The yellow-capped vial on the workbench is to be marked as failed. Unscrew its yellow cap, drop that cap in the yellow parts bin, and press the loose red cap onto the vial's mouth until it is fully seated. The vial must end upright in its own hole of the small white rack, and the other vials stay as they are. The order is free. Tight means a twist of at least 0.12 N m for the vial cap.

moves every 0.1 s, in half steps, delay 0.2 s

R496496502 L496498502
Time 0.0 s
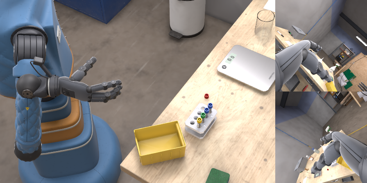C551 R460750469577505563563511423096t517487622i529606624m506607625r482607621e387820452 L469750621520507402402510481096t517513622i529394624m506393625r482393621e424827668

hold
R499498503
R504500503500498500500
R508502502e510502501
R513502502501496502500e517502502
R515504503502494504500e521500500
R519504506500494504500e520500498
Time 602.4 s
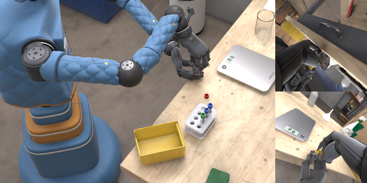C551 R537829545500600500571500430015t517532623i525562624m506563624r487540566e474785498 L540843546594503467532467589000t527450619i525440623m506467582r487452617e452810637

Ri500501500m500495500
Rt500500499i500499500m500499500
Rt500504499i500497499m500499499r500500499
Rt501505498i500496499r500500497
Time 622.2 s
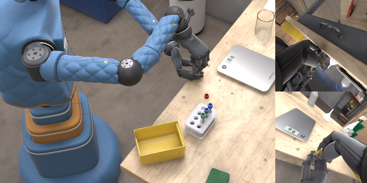C551 R537829545501600500571500430011t517532623i525560625m506558625r487541567e474783498 L540843546594503467532467589000t527450619i525440623m506467582r487452617e452810637

Rt502517494i499490496m500491496r500500497
Rr500500497
Rt503517494i499489496r500500497
Rt503518494r500500497
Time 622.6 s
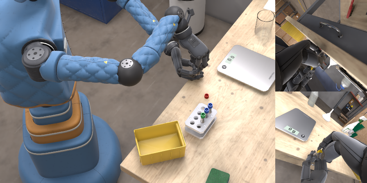C551 R537830546501600500571500430008t516534623i525559625m506558624r487541563e474783498 L540843546594503467532467589000t527450619i525440623m506467582r487452617e452810637

Rm500490495r500500497
Rt503519493i499489496
Ri499488496r500501498
Rt503520493
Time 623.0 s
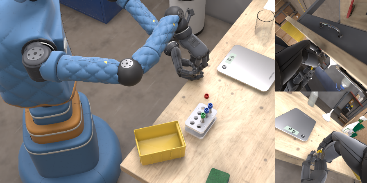C551 R537830545501600500571499430008t516534623i525558624m506558624r487541559e474783498 L540843546594503467532467589000t527450619i525440623m506467582r487452617e452810637

Rm500489495r500501499
Rt503521492r500501499
Ri499487495r500501499
Rt503522492
hold
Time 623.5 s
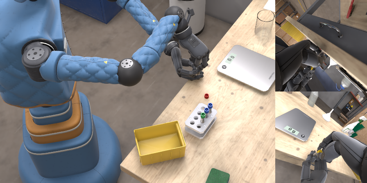C551 R537830545501600500571499430007t516534623i524558625m506557624r486543557e474783498 L540843546594503467532467589000t527450619i525440623m506467582r487452617e453810637

Rt503523491m500488494
R496496502500478500500i499486495
R496496500498444501500e486496453
R496498497498422501500
R496498500500414500500
R496498500501414502500
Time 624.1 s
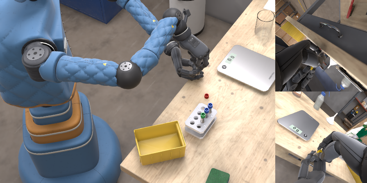C551 R537829545500600499588499452007t516534623i525558625m506557624r486543557e471783489 L540843546594503467532467589000t527450619i525440623m506467582r487452617e452810637

R496498500501414502500e472506445
R497498499500414500500
R497498499500416500500
R497498499501420502500
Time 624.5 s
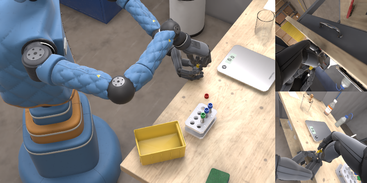C551 R537829545500600499600500507007t516534623i524558625m506557624r486543557e466784479 L540843546594503467532467589000t527450619i525440623m506467582r487452617e452810637

R497498499501422502500
R497498499500424500500
R497498499500426500500
R497498499500426500500
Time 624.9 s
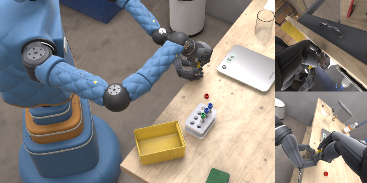C551 R537829545500600499578500563007t516534623i524558625m506557624r486543557e464787475 L540843546594503467532467589000t527450619i525440623m506467582r487452617e452810637

R499498498500422500500
R499498498500418500500
R498498501499422498500
R498498501497432499500
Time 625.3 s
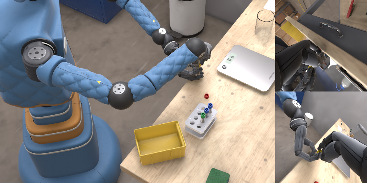C551 R537829545500600500531500595007t516534623i524558625m506557624r486543557e468791482 L540843545594503467532467589000t527450619i525440623m506467582r487452617e452810637

R498498501497444499500
R497498499499468498500
hold
R497498499497498499500
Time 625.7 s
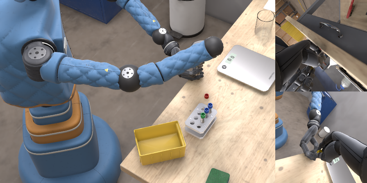C551 R537829545500600501477499597007t516534623i524558625m506557624r486543557e474789501 L540843546595503468532467589000t527450619i525439623m506467582r487452617e452810637

hold
hold
R496498500t502516494i499490496m500492496
Rt501505499i500497499m500498499
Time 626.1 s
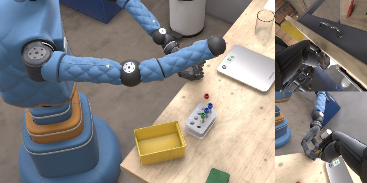C551 R537829545500600500475500597007t516534623i524558625m506557624r486543557e475789502 L540843546595504468532467589000t527450619i525440623m506467582r487452617e452810637

Rt500499500i500501500m500501500
Rt500499500i500501500m500501500
Rt500498500i500501500m500502500
Rt500498500i500502500m500502500
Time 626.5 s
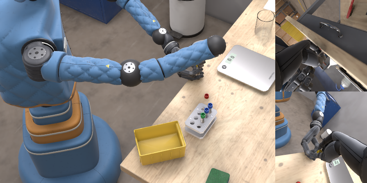C551 R537829545500600500475500597010t517533623i525560625m506558625r486543557e475789502 L540843546595504468532467589000t527450619i525440623m506467582r487452617e452810637

Rt500494500i501507500m500507500r500499502
Rt500491500i501511499m500512499r500499505
Rt500494500m500509500r500498506
Ri500503499m500504500r500499506
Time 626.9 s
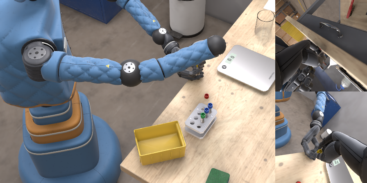C551 R537829544500600500475501597017t517530623i525563625m506562625r487542557e475789502 L540843546594503467532467589000t527450619i525440623m506467582r487452617e452810637

Rr500499505
Ri500499500
Rr500500502
hold
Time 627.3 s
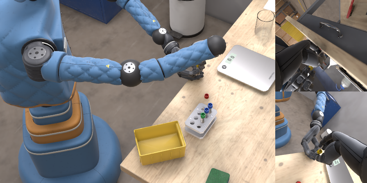C551 R537829545500600500475501597030t517524623i526571624m506571624r487540565e475789502 L540843546594503467532467589000t527450619i525440623m506467582r487452617e452810637

R494496501500506500500
R496494500500528500500e491502457
R496494500500550500500
R494492501502562499500
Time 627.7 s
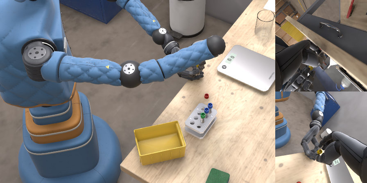C551 R537829544500600499484501599030t517524623i526570624m506571624r487540567e473789497 L540843546594503467532467589000t527450619i525440623m506467582r487452617e452810637

R495492503502570499500
R496494505502576499500
R496494505502580499500e475484450
R496494505502578499500
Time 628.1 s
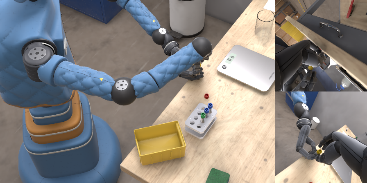C551 R537828544500600499528501596030t517524623i526570624m506571624r487540567e469790484 L540843546594503467532467589000t527450619i525440623m506467582r487452617e453810637

R495496503502576499500
R496498502501576502500
R497496504501576502500
R498496505500578500500
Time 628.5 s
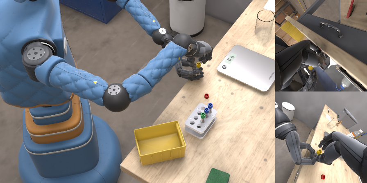C551 R537828545501600499576500565030t517524623i526570624m506571624r487540567e464786475 L540843546594503467532467589000t527450619i525440623m506467582r487452617e452810637

R497498504500582500500
R499496503502588499500
R499498503499594498500
R499500503499598498500
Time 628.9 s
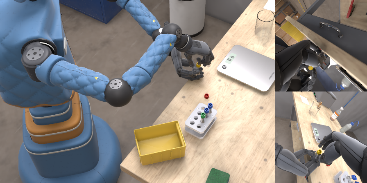C551 R537828545500600500600500510030t517524623i526570624m506571624r487540567e465783477 L540843546594503467532467589000t527450619i525440623m506467582r487452617e452810637

R499502503500598500500e533494587
R497502504500588500500
R497500504498554501500
R496502502
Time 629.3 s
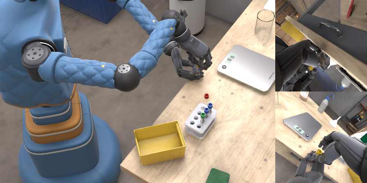C551 R537829545501600500577499436030t517524623i526570624m506571624r487540567e473782496 L540843546594503467532467589000t527450619i525440623m506467582r487452617e453810637

hold
R496498500500500500500
hold
hold
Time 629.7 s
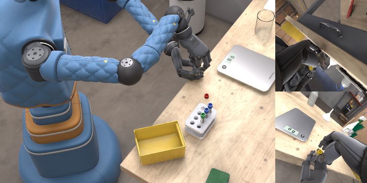C551 R537829545500600500571500430030t517524623i526570624m506571624r487540567e473782498 L540843546594503467532467589000t527450619i525440623m506467582r487452617e453810637

Rt500502500i500498500m500497500
Rt500504500i500496500m500495500
Rm500495500
Rt500503500i500496500m500495500
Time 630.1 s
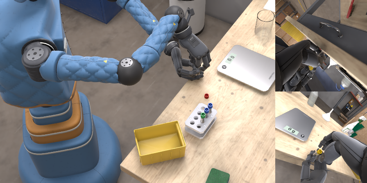C551 R537829545500600500571500430026t517526623i525569624m506568624r487540567e473782498 L540843546594503467532467589000t527450619i525439623m506467582r487452617e453810637

Rt500503500i500497500m500495500
Ri500496500m500495500
Rt500503500i500496500m500495500
Rt500503500i500496500m500495500
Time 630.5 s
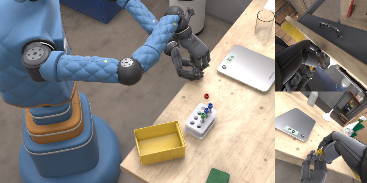C551 R537829545500600500571500430018t517529623i525565624m506562625r487540567e473782498 L540843546594503467532467589000t527450619i525440623m506467582r487452617e453810637

Rt500503500i500496500m500495500
Rt500503500i500496500m500500499
Rt500501500i500500499m500499499
Rt501508498i500497499m500495498r500500499
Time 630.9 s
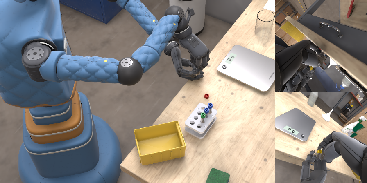C551 R537829545500600500571500430011t517532623i525560625m506558625r487540567e473782498 L540843546594503467532467589000t527450619i525439623m506467582r487452617e452810637

Rt502514496i500494498m500492497r500500497
Rt501511497m500494498
Rt501512496i499493498m500494497r500500497
Rr500500497
